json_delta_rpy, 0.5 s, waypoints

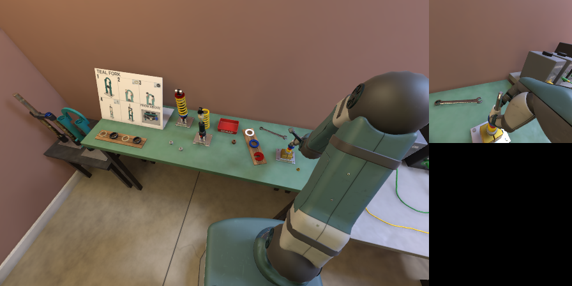R 532 -190 131, 42 25 -87, 52 -86 0, 8, tips 15 31 124, 15 63 125, 7 44 63. Base. Camera 14 176 798, 60 3 -80, 4 -100 0

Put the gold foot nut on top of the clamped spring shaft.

{"arm": {"position": {"x": 0.1, "y": 0.1, "z": -0.1}, "rotation": {"roll": 0.1, "pitch": 0.0, "yaw": 0.1}, "grip": 0.24, "thumb": {"thumb_x": -0.1, "thumb_y": -10.8, "thumb_z": 0.0}, "index": {"index_x": -0.1, "index_y": 9.7, "index_z": 0.1}, "middle": {"middle_x": 0.0, "middle_y": 0.0, "middle_z": 6.0}}}
